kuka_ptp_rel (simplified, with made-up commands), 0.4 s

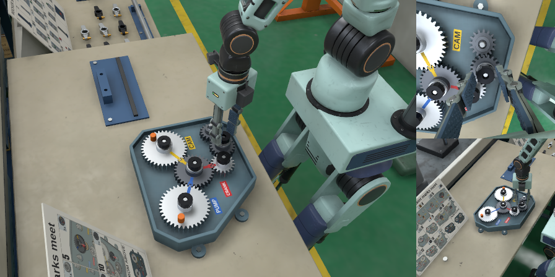R joints -12 9 -20 145 6 26 -127, 299 -32 101, 0 0 -100, -91 -41 1, 40. Torso joints 405. Base. Camera 605 551 828, -27 -60 -75, -94 34 7

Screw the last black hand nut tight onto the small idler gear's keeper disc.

GRIP(19.2)
